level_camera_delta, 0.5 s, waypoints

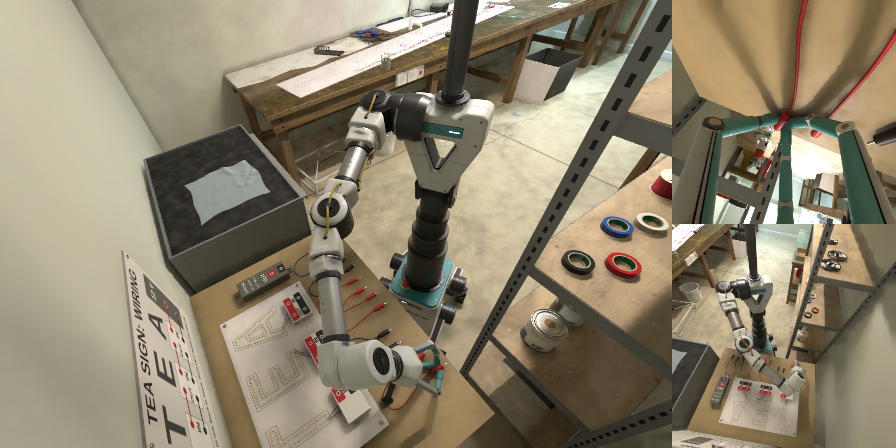R 162 824 270, 59 78 22, -36 0 93, 7, tips 0 -14 199, 4 6 197, -5 6 197. Base. Camera 835, -8 72 69, 99 11 0

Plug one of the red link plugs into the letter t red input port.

R491482499491499517493t500516494i490489495m512489493 B500500500
